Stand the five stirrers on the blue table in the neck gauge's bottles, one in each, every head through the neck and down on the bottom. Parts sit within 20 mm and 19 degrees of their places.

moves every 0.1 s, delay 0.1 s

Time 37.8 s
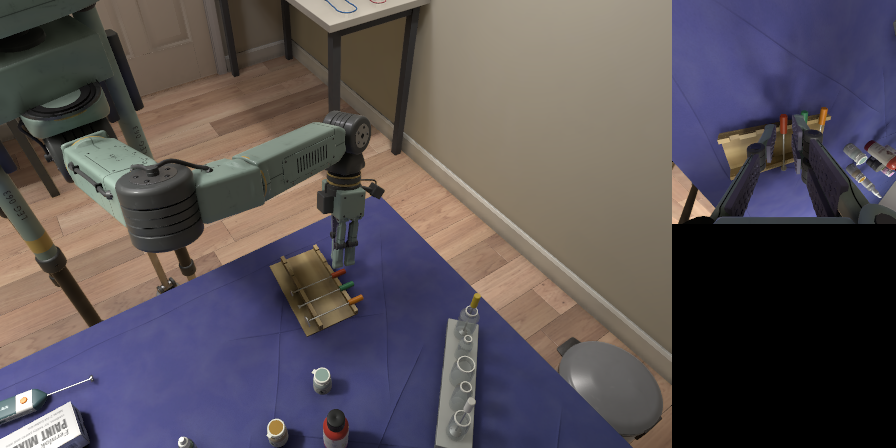C547 R505681399497592461544466417020e447607358

R502513496
R501507498
R501503499
hold
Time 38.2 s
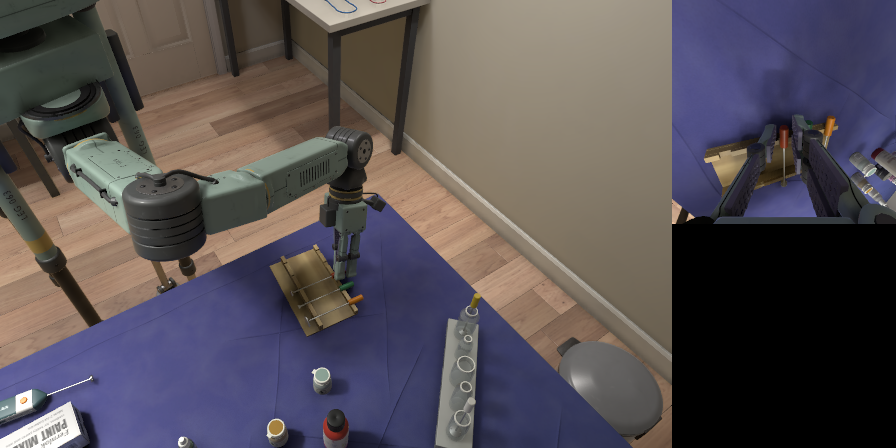C547 R507688397497592461544466417020e448610358

hold
R500500500500500500480
hold
hold
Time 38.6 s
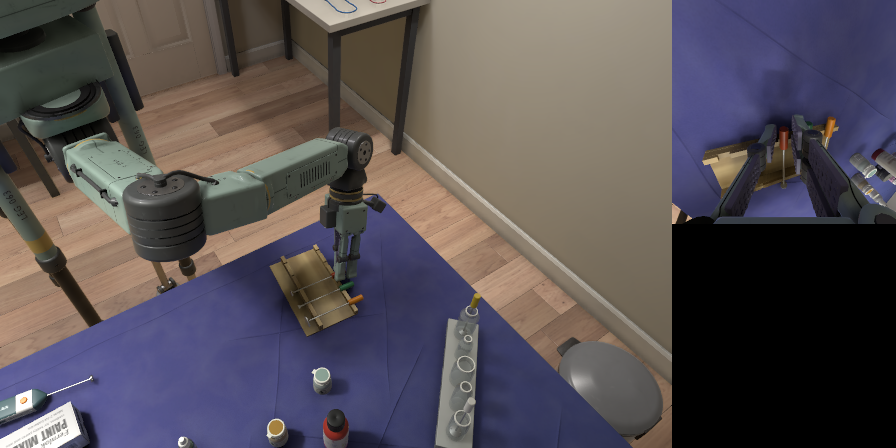C547 R507688397497592461544466417017e448610358

hold
hold
hold
hold
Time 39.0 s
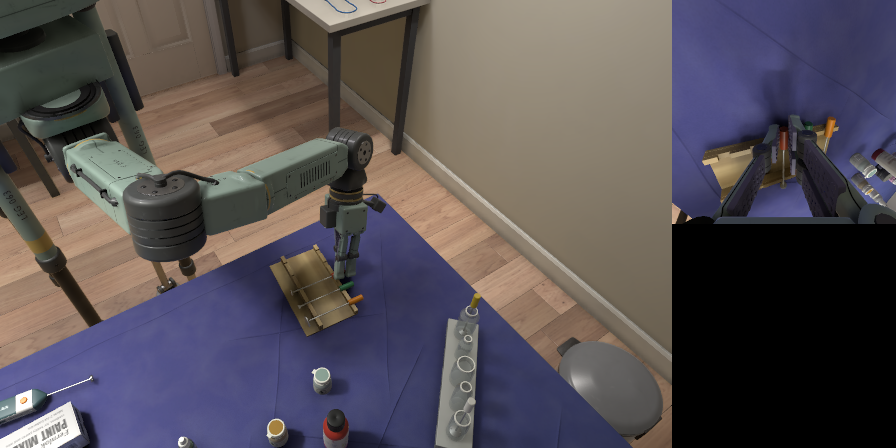C547 R507689397497592461544466417010e448610358

hold
hold
hold
R501491500500501499500
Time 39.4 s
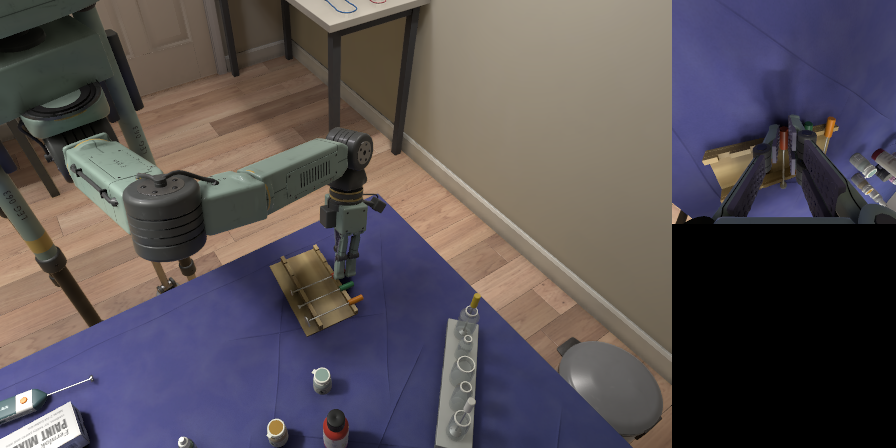C547 R507688397497592461544466417010e448610358

R503482499500502497500
R508478494501506492500
R513480489501510488500
R518481482501513485500
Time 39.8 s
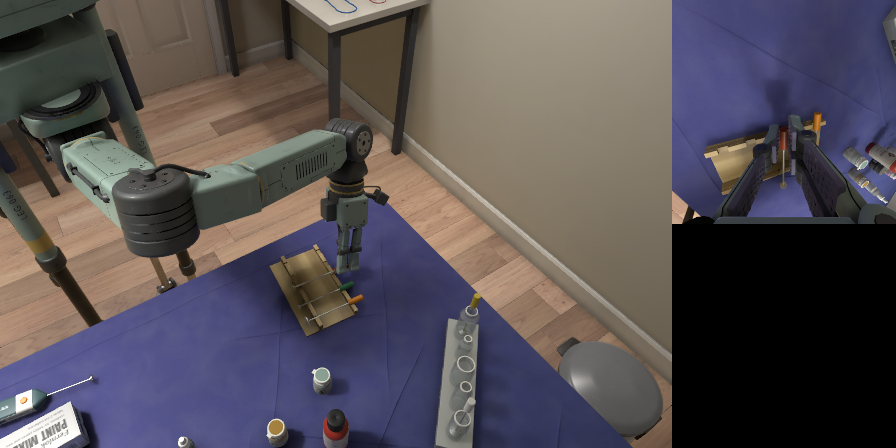C547 R509682396502592462537464414010e446607357

R521481478501513485500
R524479472502512485500
R527478468502512485500
R528476465502512485500
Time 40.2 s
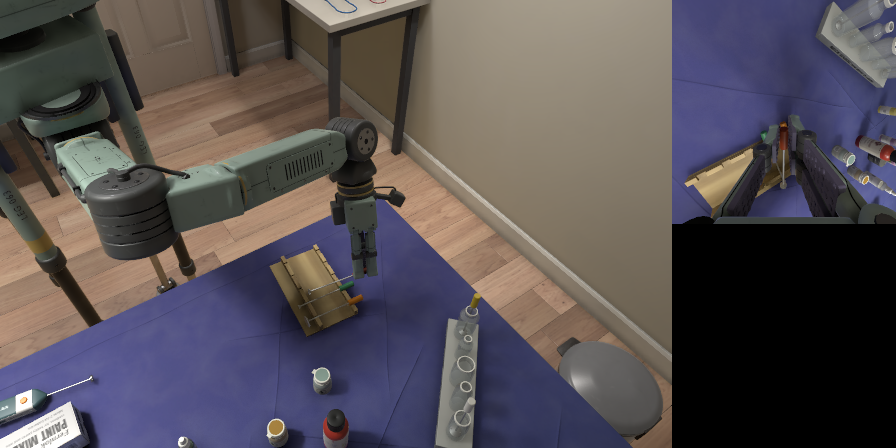C547 R518674386514592463513461409010e440604354

R530475461501513485500
R529475460501512486500
R529476459501511486500
R530477458501511486500
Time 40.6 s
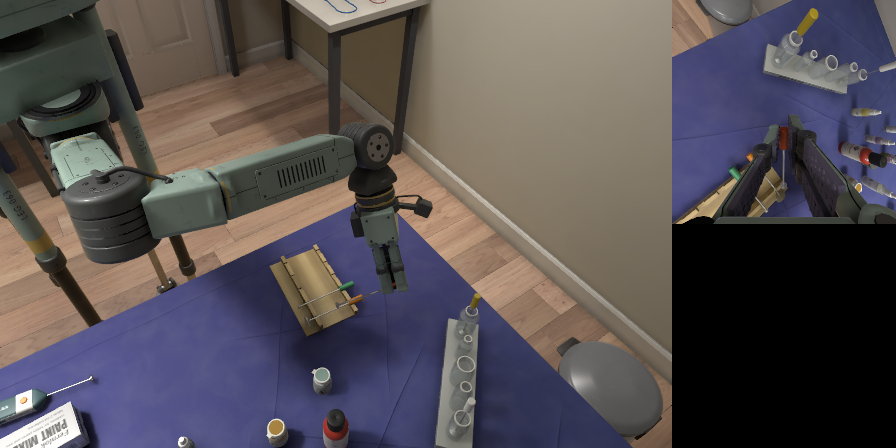C547 R530663370525589461489463408010e436602351

R529477458501511486500
R529477457501511486500
R529477458501511486500
R530477456501512486500
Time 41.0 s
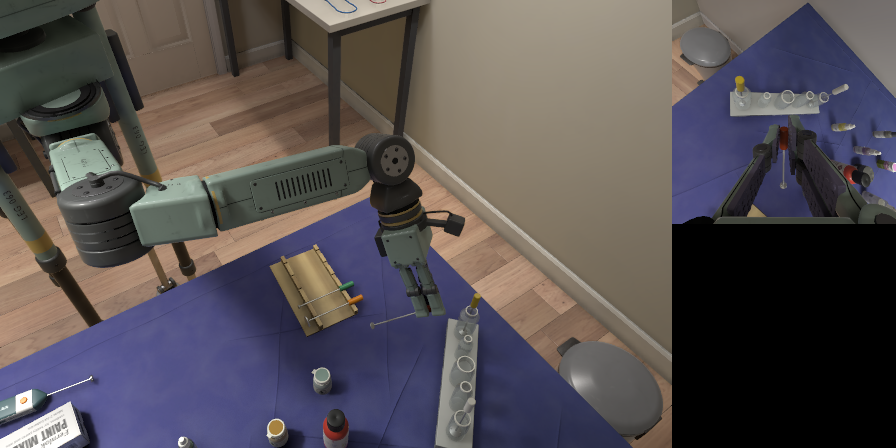C547 R542654353535584458467469411010e435603350

R528479458501512486500
R528479457501512485500
R528480458500512484500
R526483459500512484500
